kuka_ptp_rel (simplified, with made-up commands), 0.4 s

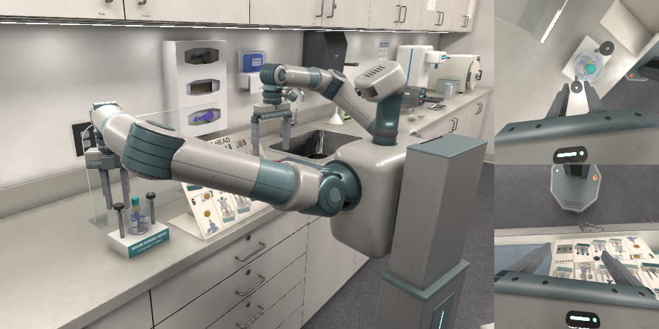R joints 116 6 -79 101 -62 98 -81, 435 79 235, 0 0 -100, 0 100 0, 128. L joints -16 114 18 91 113 -89 156, 494 607 155, 0 -1 -100, -54 -84 0, 37. Torso joints 635. Base. Camera -479 891 615, 75 -57 -34, -61 -79 0

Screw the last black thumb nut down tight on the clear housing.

L: PTP_REL {A1 -0.06, A2 -0.04, A3 -0.03, A4 -0.10, A5 -0.07, A6 -0.02, A7 0.18}
L: GRIP(22.0)
